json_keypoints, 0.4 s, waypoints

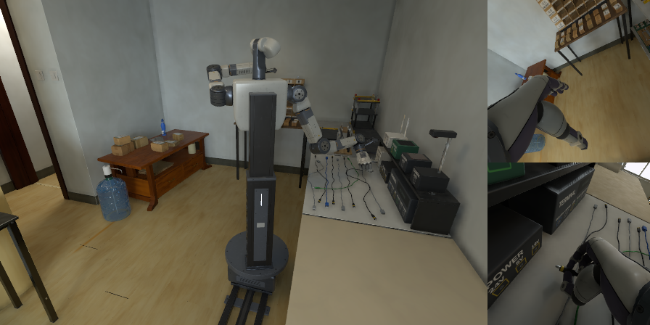R 13 -726 46, -9 -34 -94, -97 25 0, 0, tips 18 36 107, 18 56 109, 7 45 62, -10 43 56, -22 42 51. L 517 -71 481, 0 0 -100, -100 0 0, 96, tips 15 12 123, 21 -106 124, 4 -106 125, -13 -107 122, -28 -104 102. Base. Camera -1368 170 719, 92 -5 -39, -6 -100 -1
{"right": {"points": [23.5, -685.4, 158.4, 22.9, -728.2, 45.8, 3.5, -723.2, 45.8], "thumb": [18.2, 36.1, 106.7], "index": [18.4, 55.8, 109.1], "middle": [6.6, 45.5, 62.4], "ring": [-9.9, 43.0, 55.9], "little": [-21.8, 42.2, 50.8]}, "left": {"points": [516.5, -71.3, 600.9, 458.5, -71.6, 480.9, 574.5, -71.4, 480.9], "thumb": [15.0, 12.0, 123.1], "index": [21.1, -105.6, 124.2], "middle": [4.0, -106.2, 125.3], "ring": [-12.6, -106.9, 121.5], "little": [-28.2, -104.4, 102.2]}, "base": [0.0, 0.0, 0.000]}

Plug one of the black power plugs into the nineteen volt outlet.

{"right": {"points": [4.7, -683.4, 145.3, -1.1, -724.8, 32.3, -19.6, -717.4, 32.3], "thumb": [20.1, 53.6, 95.3], "index": [22.3, 37.9, 97.3], "middle": [6.6, 45.5, 62.5], "ring": [-10.2, 43.4, 55.0], "little": [-21.4, 42.2, 50.9]}, "left": {"points": [516.5, -71.4, 600.9, 458.4, -71.6, 480.9, 574.4, -71.4, 480.9]}, "base": [-0.1, 0.0, 0.000]}
